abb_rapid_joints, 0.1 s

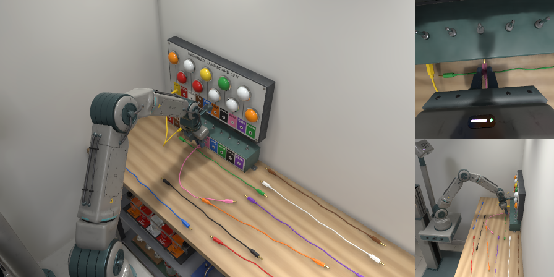R joints -36 37 -22 93 11 36 12, 638 195 45, 31 0 -95, 1 -100 1, 11. Torso joints 454. Base. Camera -47 -486 960, 54 50 -68, 69 -72 1
MoveAbsJ [-36.1,36.6,-21.6,93.4,11.2,35.7,11.6], vmax, fine, tool0;
g_MoveTo 10.9;
Set_torso [453.8];
Set_base [0.0,0.0,0.0];

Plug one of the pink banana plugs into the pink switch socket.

MoveAbsJ [-35.7,37.2,-21.5,92.5,11.2,35.7,11.4], vmax, fine, tool0;
g_MoveTo 0.0;
